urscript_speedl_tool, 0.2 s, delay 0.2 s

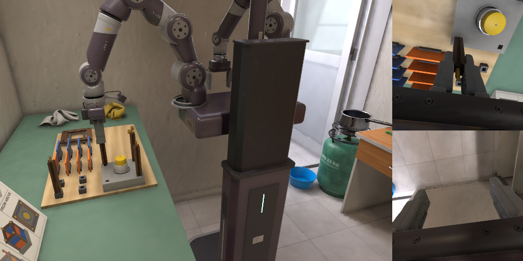R 114 349 1320, 0 100 0, -94 0 -34, 94. L -326 411 844, 0 100 0, 34 0 -94, 17. Base. Camera 563, 0 41 91, 100 -1 0

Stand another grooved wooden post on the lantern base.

speedl(in_tool([0.000, 0.000, 0.000, 0.00, 0.00, 0.00]), a=5) # right
rq_move(0) # right
speedl(in_tool([0.001, 0.000, 0.012, 0.00, 0.00, 0.00]), a=5) # left
rq_move(227) # left
set_base([0.000, 0.000, 0.00])
